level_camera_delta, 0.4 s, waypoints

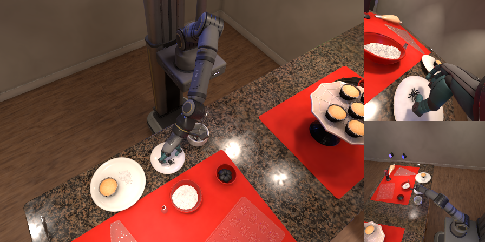R -28 779 319, -3 97 -23, -78 -16 -60, 27, tips 13 12 90, 13 67 91, 5 36 62. Camera 821, 2 85 53, 100 -2 0

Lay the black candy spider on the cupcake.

R499540498526501497501t500501501i500500500m500500499
